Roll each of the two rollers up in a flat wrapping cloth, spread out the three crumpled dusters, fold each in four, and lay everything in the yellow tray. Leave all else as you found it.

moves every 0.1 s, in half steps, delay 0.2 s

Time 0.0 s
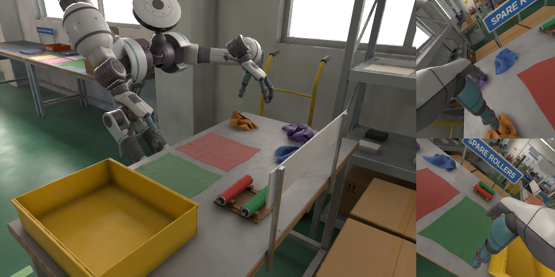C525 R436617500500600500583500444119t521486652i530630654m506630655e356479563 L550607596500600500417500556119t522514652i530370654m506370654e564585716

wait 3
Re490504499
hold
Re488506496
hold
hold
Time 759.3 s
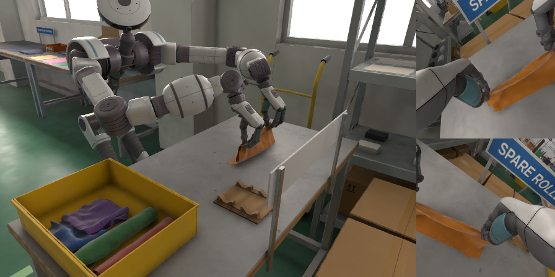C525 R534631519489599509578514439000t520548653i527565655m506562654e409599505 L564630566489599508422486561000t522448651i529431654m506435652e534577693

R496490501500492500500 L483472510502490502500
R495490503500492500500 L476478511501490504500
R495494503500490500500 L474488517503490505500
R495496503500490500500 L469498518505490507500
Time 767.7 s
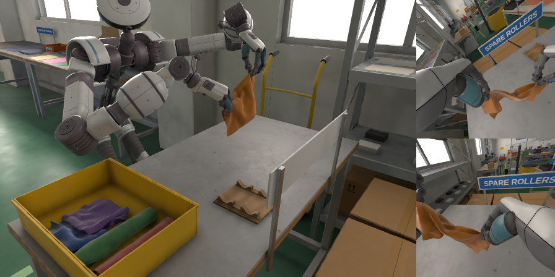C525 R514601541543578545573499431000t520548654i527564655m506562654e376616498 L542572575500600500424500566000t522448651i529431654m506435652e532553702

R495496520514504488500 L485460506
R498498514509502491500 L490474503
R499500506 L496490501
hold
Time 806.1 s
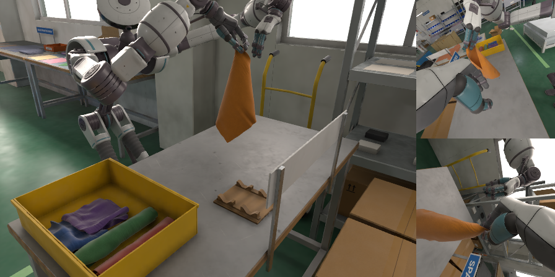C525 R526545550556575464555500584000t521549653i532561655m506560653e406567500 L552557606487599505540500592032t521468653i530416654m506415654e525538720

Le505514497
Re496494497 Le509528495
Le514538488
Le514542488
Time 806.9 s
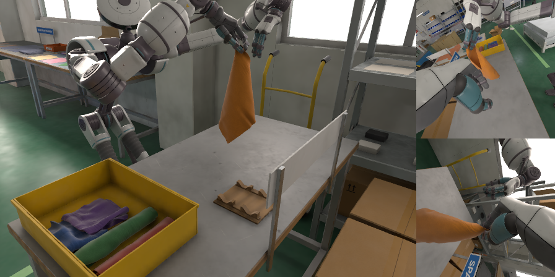C525 R526545550556574463555500584000t521549653i532561655m506560653e406566500 L552557606487599505540500592032t521468653i530416654m506415654e528547718

Le511542479
Le511542479
Re500502500 Le509540475
Le507542475
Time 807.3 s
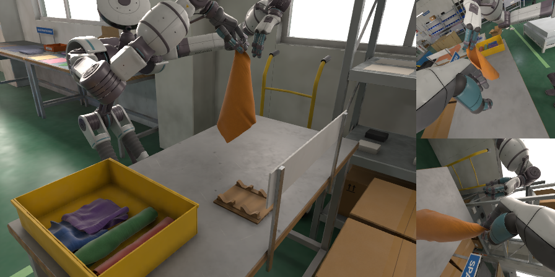C525 R526545550556575463555500584000t521549653i532561655m506560653e406567500 L552557606487599505540500592032t521468653i530416654m506415654e531556714

Le508542471
Le509542467
Le506546469
hold
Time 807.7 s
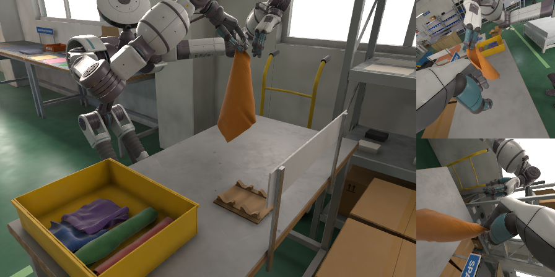C525 R526544550556574463555500584000t521549653i532561655m506560653e405566500 L552557606487599505539501592032t521468653i530416654m506415654e532564709

Le502508488
hold
hold
hold
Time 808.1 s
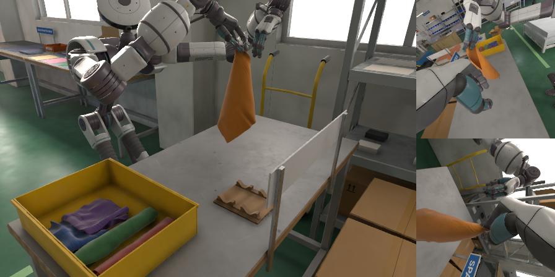C525 R526545550556575464555500584000t521549653i532561655m506560653e406567500 L552557606487599505539500592032t521468653i530416654m506415654e533570705

hold
hold
hold
hold
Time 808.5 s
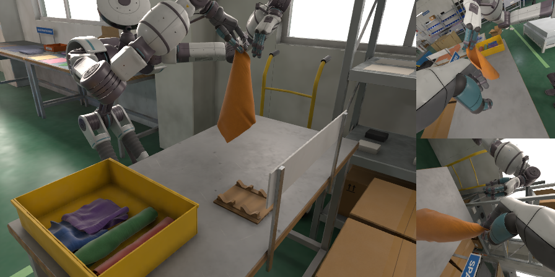C525 R526545550556575464555500584000t521549653i532561655m506560653e406567500 L552557606487599505540500592032t521468653i530416654m506415654e533571705

hold
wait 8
R500500500500498500500 L503504496501496504500
R498500500500494500500 L507508495503490508500
R498498500500490500500 L509512491502486512500
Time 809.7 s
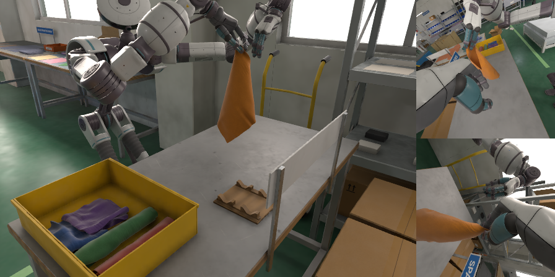C525 R526545550556575463555500584000t521549653i532561655m506560653e406567500 L552557606487599505540500592032t521468653i530416654m506415654e533571705

R498498500500488502500 L512514487504484515500
R496498501502486502500 L514518486503480519500
R496498501502486502500 L514520486503478521500
R496498501502486502500 L516520488503478521500
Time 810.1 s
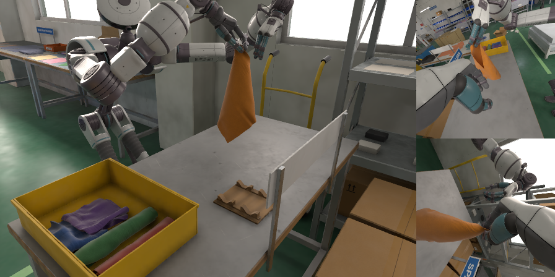C525 R526545550558575467550500587000t521549653i532561655m506560653e406567500 L554559605478597506531501595032t521468653i530416654m506415654e533572704

R498498502500486502500 L514518488505478521500
R496498501500484502500 L516518488505478521500
R496498501502484502500 L514520486503478521500
R496498501502486502500 L514522486503478519500
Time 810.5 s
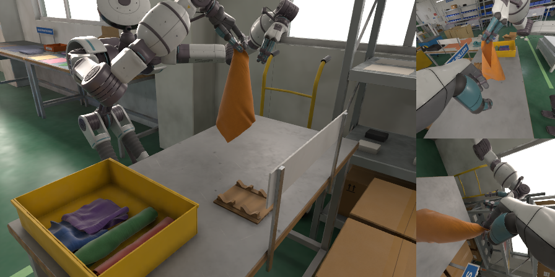C525 R525544551559576473542500591000t520549653i532561655m506560653e406569500 L556562602465594504518502598032t521468653i530416654m506415654e533575704

R498498502502486502500 L514522486503478519500
R497496504500486502500 L512524484501478520500
R495496503500484502500 L509528479497476520500
R495496503500484500500e502498500 L509530477496476518500e495522524
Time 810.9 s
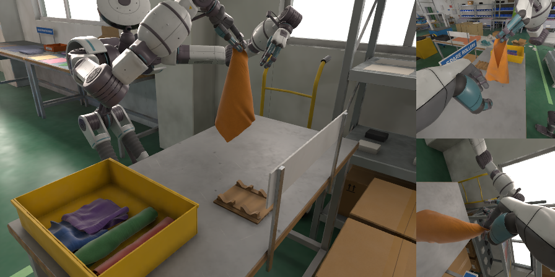C525 R524544551561577480532500595000t520549653i532561654m506560653e408570501 L558566599451587500501501600032t521468653i530416654m506415654e533578704

R496498501502486502500 L507530477496476518500
R496498501502486502500 L507528477494476517500
R497496504500486502500 L507530477494474517500
R497498504500486502500 L507532477494474517500
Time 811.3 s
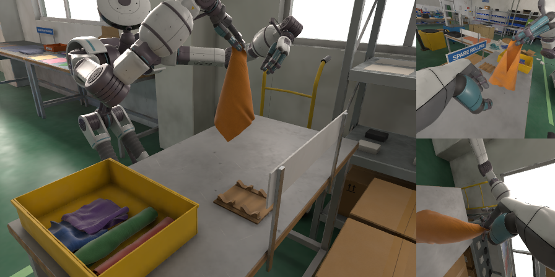C525 R524543553563577487521500598000t520549653i532561654m506560653e409570501 L560572594440579490485501599032t521468653i530416654m506415654e532582707

R497498506500484502500 L507532477495476520500
R497498504500484502500 L507532477493476519500
R497498504500486502500 L506530475494476517500
R498498502502488502500 L505528478496478516500
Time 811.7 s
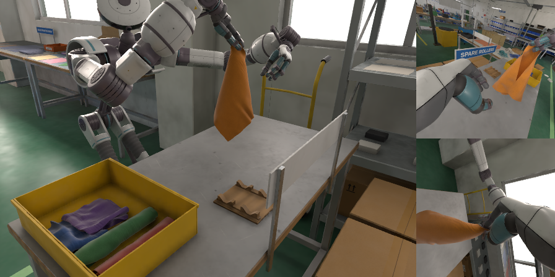C525 R523543554562578494509500600000t520549653i532561654m506560653e411570503 L561578588433569474465502594032t521468653i530416654m506415654e531589712

R497498504500490502500 L504524482496482514500
R498498502500492502500 L504518486497486510500
R500498502500494500500 L501512492497490506500
L501504496
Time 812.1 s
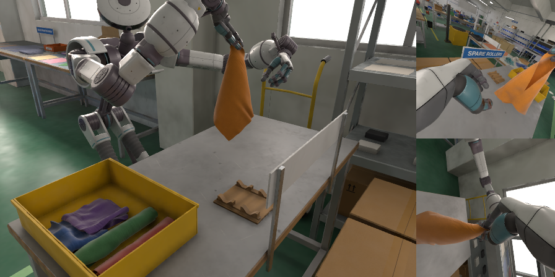C525 R522542554562579500500500600000t520549653i532561654m506560653e413570504 L563584583430560461451500587032t521468653i530416654m506415654e529594715

hold
R498500500
hold
hold
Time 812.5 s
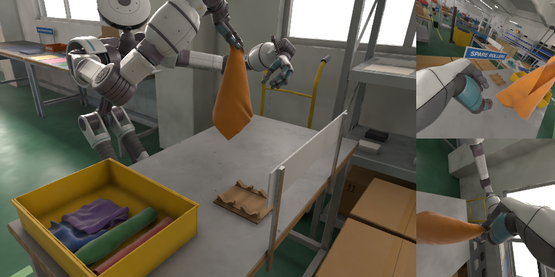C525 R522542555562579502497500600000t520549653i532560654m506560653e414570504 L563585581431558457447500585032t521468653i530416654m506415654e529595716

hold
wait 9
R500500500500498500500 L492496497500502502500t500499500
R500500500500494500500 L483490492500504502500t500495500i500503500m500501500
R500500500500492500500 L474482486500506502500t500499500i500501500m500501500e503492490
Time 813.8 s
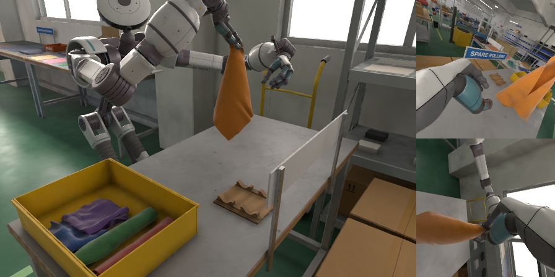C525 R522542555562579502497500600000t520549653i532560654m506560653e413570504 L563585581431558457447500585032t521468653i530416654m506415654e529595716

R500500498500490500500 L468478482500510500500t500496499i500503499m500502499e506486483
R501500496500488500500 L464474481500512500500t500502500i500499500m500501500e505494478
R501500496500486500500 L461472478500512502500e506496475
R500500498500486500500 L461472478499512504500e506494475
